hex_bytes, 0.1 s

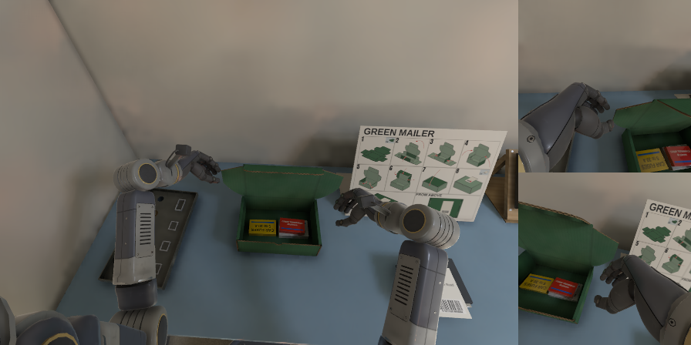R 219 559 334, -43 90 8, 18 0 98, 32, tips 15 23 124, 21 70 125, 4 70 125, -12 70 121, -28 72 109. L -127 526 447, 64 76 9, 15 -1 -99, 22, tips 15 -29 124, 21 -65 125, 4 -66 125, -12 -66 122, -27 -68 109. Base. Camera 1503, 0 76 65, 100 0 0

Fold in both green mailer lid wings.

7B48DB7517F088981FB1E7FA7E381180080080080080080080080080080080080086882485482380C7D9CC08017DE7F3800800800800800800800800800800800800800800800
